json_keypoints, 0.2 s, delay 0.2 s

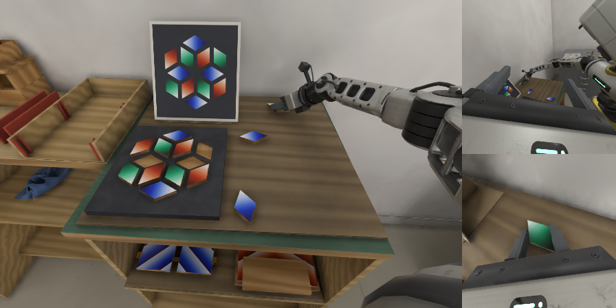R 664 -479 31, 77 14 -62, 18 -98 0, 42. L 402 184 503, -3 -100 -7, -93 5 -37, 110. Base. Head -25 43. Camera 115 -35 430, 66 -31 -68, -42 -91 0
{"right": {"points": [571.3, -496.2, 105.2, 658.5, -449.1, 30.9, 669.6, -509.8, 31.0]}, "left": {"points": [405.7, 303.4, 511.3, 342.0, 187.1, 479.2, 462.9, 180.4, 526.7]}, "base": [0.0, 0.0, 0.000], "head": [-0.433, 0.752]}

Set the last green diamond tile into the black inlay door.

{"right": {"points": [567.6, -493.5, 127.0, 656.1, -452.0, 52.7, 664.9, -503.2, 52.8]}, "left": {"points": [405.5, 303.4, 511.4, 341.8, 187.0, 479.3, 462.6, 180.4, 526.8]}}
